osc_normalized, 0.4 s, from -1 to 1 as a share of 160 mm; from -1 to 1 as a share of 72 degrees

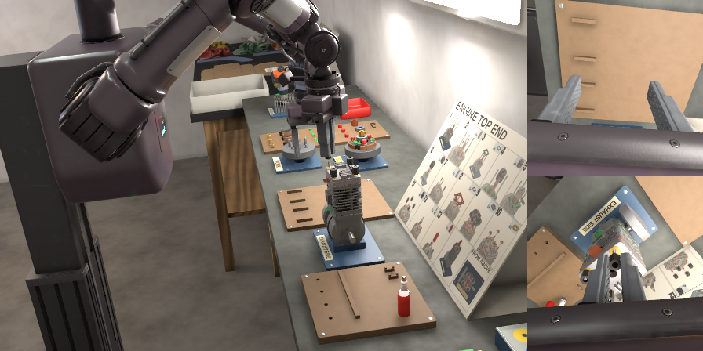R 453 29 209, 1 0 -100, 57 82 0, 11. L 453 255 129, 0 0 -100, 100 1 0, 69. Base. Camera 278 -1108 630, 3 93 -38, 99 -8 -11

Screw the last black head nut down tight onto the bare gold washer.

[0.008, 0.004, -0.056, 0.000, 0.000, 0.000, 0.99, 0.001, 0.000, 0.000, 0.000, 0.000, 0.000, -0.26, 0.000, 0.000, 0.000]
